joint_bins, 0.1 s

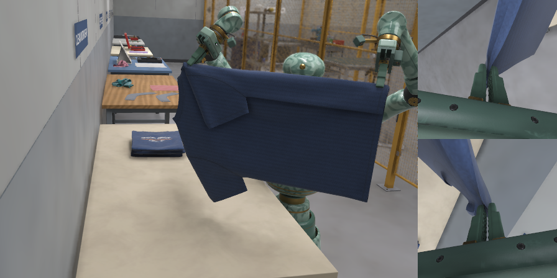R joints 161 31 -113 76 -132 126 -96, 546 -301 567, 54 -42 -73, 80 0 60, 5. L joints 141 42 -75 74 139 -136 -7, 547 311 563, 60 0 -80, -80 0 -60, 6. Torso joints 268. Base. Camera 1816 332 741, -87 -38 -30, -41 91 5

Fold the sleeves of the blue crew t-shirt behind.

128 128 128 128 128 128 128 5 128 128 128 128 128 128 128 7 128 129 129 126
